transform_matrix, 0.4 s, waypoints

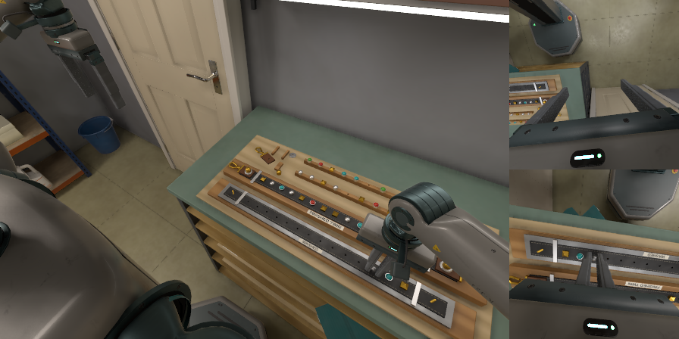R 426 -378 49, 0 0 -100, 7 100 0, 13. L 401 397 334, 0 0 -100, 0 100 0, 128. Base. Camera 118 -285 666, 54 39 -74, 51 -86 -8
right matrix: -0.997 0.075 -0.001 0.426 0.075 0.997 0.001 -0.378 0.002 0.001 -1.000 0.049; gripper: 0.013
left matrix: -1.000 0.002 -0.003 0.401 0.002 1.000 -0.003 0.397 0.003 -0.003 -1.000 0.334; gripper: 0.128
base: 0.000 0.000 0.000

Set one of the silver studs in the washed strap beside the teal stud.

right matrix: -0.997 0.075 -0.002 0.426 0.075 0.997 0.000 -0.378 0.002 0.000 -1.000 0.047; gripper: 0.023
left matrix: -1.000 0.002 -0.003 0.401 0.002 1.000 -0.004 0.397 0.003 -0.004 -1.000 0.334
